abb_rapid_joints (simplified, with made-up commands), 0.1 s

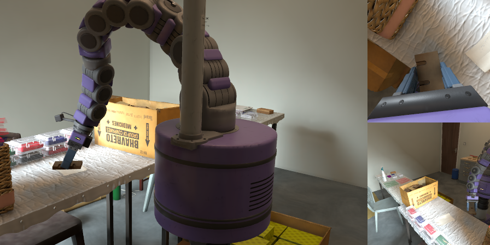R joints 0 17 -20 29 -56 -12 -135, 524 166 107, 26 33 -91, 78 -63 -1, 57. Torso joints 177. Base. Camera -625 825 555, 66 -72 -23, -73 -68 3
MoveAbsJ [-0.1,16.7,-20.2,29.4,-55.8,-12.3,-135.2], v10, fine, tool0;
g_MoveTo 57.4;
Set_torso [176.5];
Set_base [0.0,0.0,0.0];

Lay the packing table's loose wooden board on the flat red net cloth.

MoveAbsJ [-5.2,16.7,-17.2,29.9,-48.9,-10.5,-134.3], v300, fine, tool0;
g_MoveTo 47.7;
Set_torso [181.7];
